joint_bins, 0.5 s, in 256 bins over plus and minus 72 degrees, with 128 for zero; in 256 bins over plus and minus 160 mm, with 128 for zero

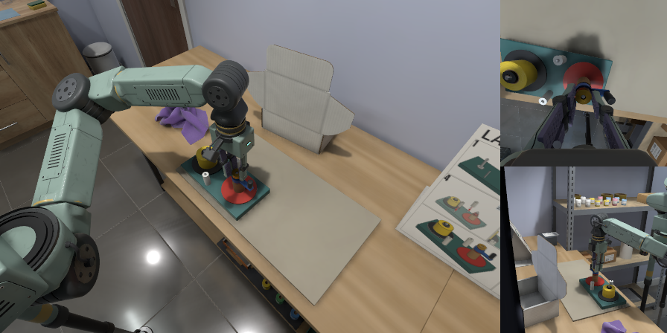R joints -43 106 70 115 67 101 106, 612 -123 119, 0 0 -100, -4 -100 0, 27. Torso joints 555. Base. Camera 302 -387 629, 51 37 -77, 54 -84 -4

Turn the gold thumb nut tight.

129 126 126 128 130 131 216 39 127 128 128 128
